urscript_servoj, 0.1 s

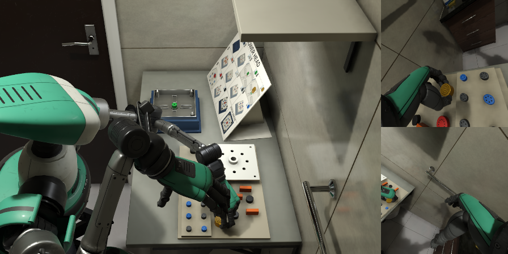R joints 137 52 -64 87 -91 116 -145, 439 -272 485, 0 0 -100, 100 0 0, 96, tips 15 -12 123, 21 106 124, 4 106 125, -13 107 122, -28 104 102. L joints 66 30 -57 97 66 -68 -6, 536 -2 28, 1 -2 -100, -49 87 -2, 29, tips 16 -26 124, 24 -70 125, 6 -70 125, -10 -41 63, -21 -40 57. Torso joints 206. Base. Camera 427 -762 1154, 1 72 -69, 100 -1 1
servoj([2.3881, 0.9030, -1.1247, 1.5233, -1.5901, 2.0174, -2.5254]) # right
rq_move(0) # right
set_thumb([0.015, -0.012, 0.123]) # right
set_index([0.021, 0.106, 0.124]) # right
set_middle([0.004, 0.106, 0.125]) # right
set_ring([-0.013, 0.107, 0.122]) # right
set_little([-0.028, 0.104, 0.102]) # right
servoj([1.1520, 0.5175, -0.9987, 1.6852, 1.1515, -1.1864, -0.1111]) # left
rq_move(179) # left
set_thumb([0.016, -0.026, 0.124]) # left
set_index([0.024, -0.070, 0.125]) # left
set_middle([0.006, -0.070, 0.125]) # left
set_ring([-0.010, -0.041, 0.063]) # left
set_little([-0.021, -0.040, 0.057]) # left
set_torso([0.206])
set_base([0.000, 0.000, 0.0000])

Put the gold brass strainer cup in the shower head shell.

servoj([1.1546, 0.5159, -0.9975, 1.6835, 1.1568, -1.1897, -0.1169]) # left
rq_move(219) # left
set_thumb([0.017, -0.045, 0.119]) # left
set_index([0.023, -0.059, 0.123]) # left
set_middle([0.006, -0.061, 0.122]) # left
set_ring([-0.010, -0.041, 0.061]) # left
set_little([-0.020, -0.040, 0.056]) # left
